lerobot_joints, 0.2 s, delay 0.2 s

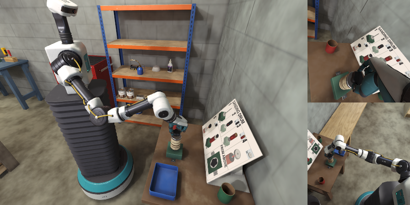R joints 35 35 79 45 -81 -22, 564 -447 169, -1 -1 -100, 96 28 -1, 23, tips 16 21 124, 16 74 125, 6 45 63, -10 41 57, -22 41 51. Torso joints 411. Base. Camera 354 -983 717, 13 83 -54, 99 -16 -1
{"j1.pos": 34.6, "j2.pos": 35.4, "j3.pos": 78.5, "j4.pos": 45.3, "j5.pos": -80.6, "j6.pos": -22.2, "grip.pos": 24, "thumb_x.pos": 15.5, "thumb_y.pos": 21.3, "thumb_z.pos": 124.2, "index_x.pos": 15.8, "index_y.pos": 73.7, "index_z.pos": 125.2, "middle_x.pos": 6.3, "middle_y.pos": 44.8, "middle_z.pos": 62.9, "ring_x.pos": -10.1, "ring_y.pos": 41.4, "ring_z.pos": 56.7, "little_x.pos": -21.7, "little_y.pos": 41.4, "little_z.pos": 51.2, "t1.pos": 411.4, "forward.pos": 0.0, "left.pos": 0.0, "turn_left.pos": 0.0}

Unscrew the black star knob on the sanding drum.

{"j1.pos": 43.1, "j2.pos": 36.0, "j3.pos": 65.4, "j4.pos": 56.2, "j5.pos": -87.6, "j6.pos": -48.0, "grip.pos": 30, "thumb_x.pos": 15.5, "thumb_y.pos": 16.5, "thumb_z.pos": 124.1, "index_x.pos": 15.1, "index_y.pos": 78.4, "index_z.pos": 125.2, "middle_x.pos": 6.3, "middle_y.pos": 44.6, "middle_z.pos": 63.4, "ring_x.pos": -9.1, "ring_y.pos": 40.4, "ring_z.pos": 57.7, "little_x.pos": -21.7, "little_y.pos": 40.4, "little_z.pos": 51.2, "t1.pos": 411.3, "forward.pos": 0.0, "left.pos": -0.1, "turn_left.pos": 0.0}
